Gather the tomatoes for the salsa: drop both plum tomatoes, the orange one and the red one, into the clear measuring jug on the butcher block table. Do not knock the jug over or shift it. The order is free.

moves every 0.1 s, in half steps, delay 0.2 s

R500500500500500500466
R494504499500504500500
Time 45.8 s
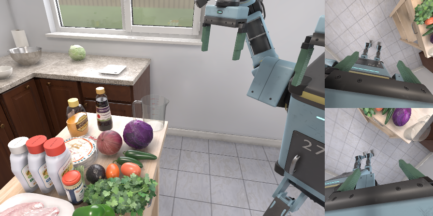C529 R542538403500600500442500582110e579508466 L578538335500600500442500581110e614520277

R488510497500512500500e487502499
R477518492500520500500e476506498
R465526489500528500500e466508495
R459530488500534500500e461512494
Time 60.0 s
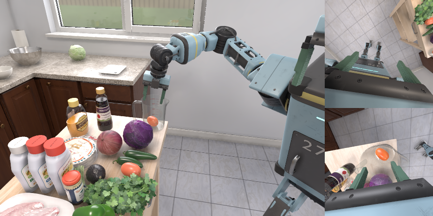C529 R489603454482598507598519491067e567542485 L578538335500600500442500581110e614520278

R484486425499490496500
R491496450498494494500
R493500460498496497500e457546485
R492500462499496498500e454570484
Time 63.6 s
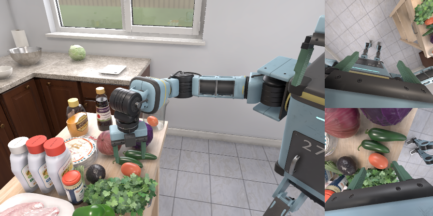C529 R474624378500600500596500527075e520579440 L578538335500600500442500581110e614520277

R500542500
R500528500
R500512500
hold
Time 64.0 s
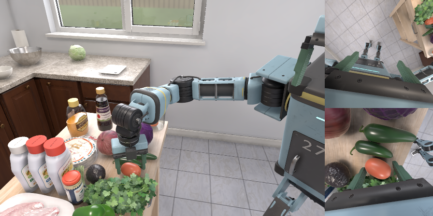C529 R474637379500600500596500527075e521584440 L578538335500600500442500581110e614520277

hold
R500500500500500500497
R500500500500500500496
R500500500500500500497
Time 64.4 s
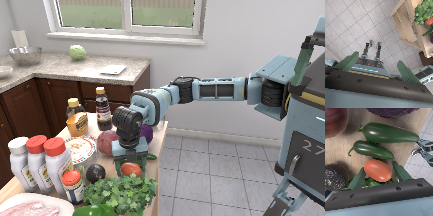C529 R474637379500600500596500527075e521584440 L578538335500600500442500581110e614520277

hold
R500500500500500500497
hold
R500500500500500500497
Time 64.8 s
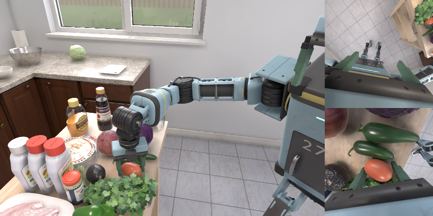C529 R474637379500600500596500527066e521584440 L578538335500600500442500581110e614520277

hold
R500500500500500500497
hold
hold
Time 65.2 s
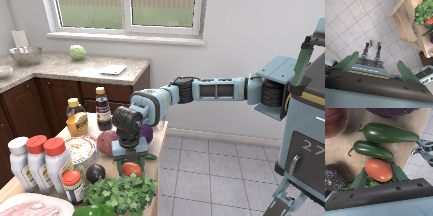C529 R474637379500600500596500527063e521584440 L578538335500600500442500581110e614520277

hold
R500478500
R500454500
R500432500
R500416500
R500404500
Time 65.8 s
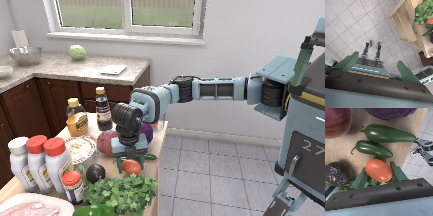C529 R474633379500600500596500527063e521582440 L578538335500600500442500581110e614520277

R502398503
R504396519e498456504
R507402537e507448522
R513422565501500502500e517458547
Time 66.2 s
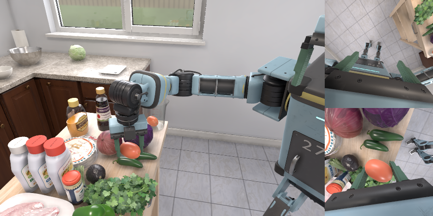C529 R474612379500600500596500527063e519576439 L578538335500600500442500581110e614520278

R519446587
R522470601501500502500
R522484605
R523496609501500502500
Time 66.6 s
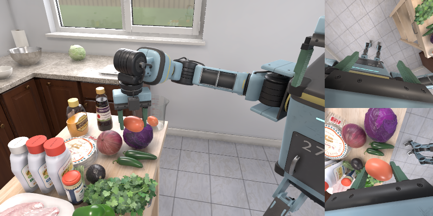C529 R478594395499600500596501527063e525567453 L578538335501600500442501581110e613520278

R523500609
R524502607501500502500
R522500608
R522500608501500502500
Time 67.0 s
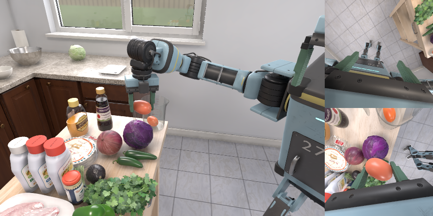C529 R483593419497600500596503527063e538567470 L578538335500600500442500581110e613520278

R522504605
R522510598501500502500
R519514590
R514516567
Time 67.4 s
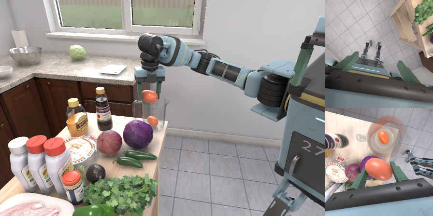C529 R487594439496600501596504527063e548567480 L578538335500600500442500581110e613520278

R509514543
R504508519
R500502507
hold
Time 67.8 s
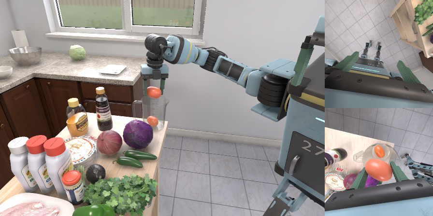C529 R490597455495600501596504527063e559566487 L578538335500600500442500581110e613520278

hold
hold
R502498499
R502508499
R502528499
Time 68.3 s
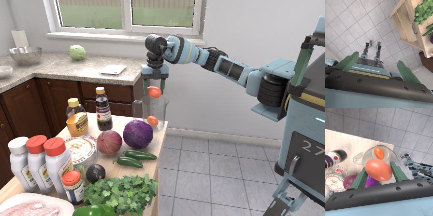C529 R490597456495600501596504527063e559566486 L578538335500600500442500581110e613520278

R500546500500500497500
R500560500499500496500
R502568499498500497500
R502568499498500497500
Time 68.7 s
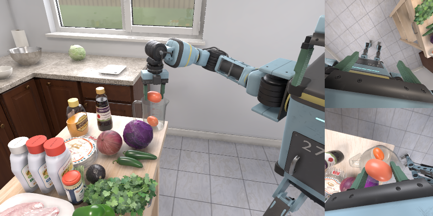C529 R491607455497600501596502527063e561565487 L578538335500600500442500581110e613520278

R502560499498500497500
R499546498
R500528500499500498508
R500510500
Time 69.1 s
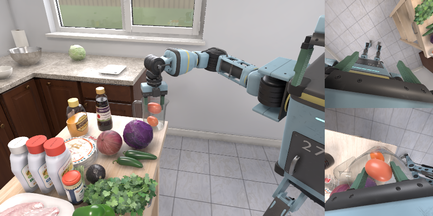C529 R491620455499600500596501527063e561565487 L578538335500600500442500581110e613520278

hold
hold
hold
hold
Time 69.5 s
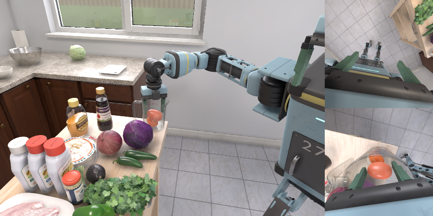C529 R491621455500600499596500527071e561565487 L578538335500600500442500581110e613520278

hold
hold
R500484500
R500466500501500502500
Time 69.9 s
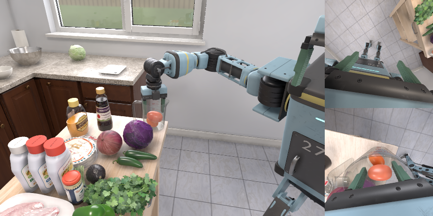C529 R491621455500600499596500527071e561565487 L578538335500600500442500581110e613520278

R500446500502500503500
R501430502504500505500e497506500
R498416501502500506500
R498412501502500506500
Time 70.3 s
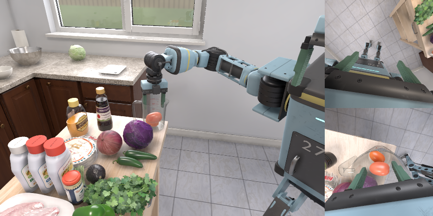C529 R491610455498600501596502527071e561565488 L578538335500600500442500581110e614520278

R498422501502500503500
R498430501502500503539
R498448501502500503500
R500464500
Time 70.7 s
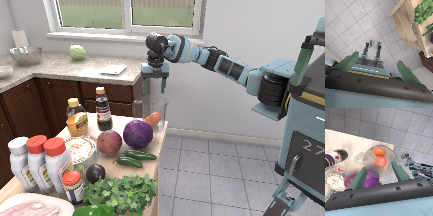C529 R490594456494600502596505527072e559565487 L578538335500600500442500581110e614520277

R500482500
hold
hold
hold
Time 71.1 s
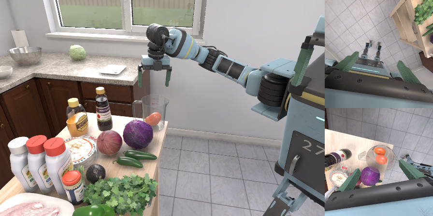C529 R490587456493600503596506527110e557565485 L578538335500600500442500581110e614520277

hold
hold
hold
hold
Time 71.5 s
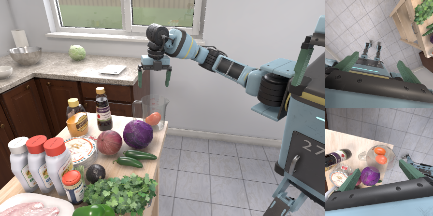C529 R490587456493600503596506527110e557565485 L578538335500600500442500581110e614520277

hold
hold
hold
hold
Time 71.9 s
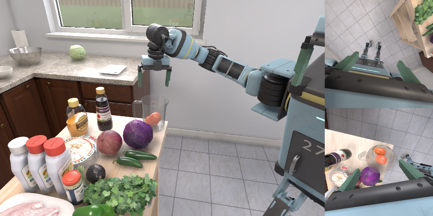C529 R490588456493600503596506527110e557565485 L578538335500600500442500581110e614520277

done
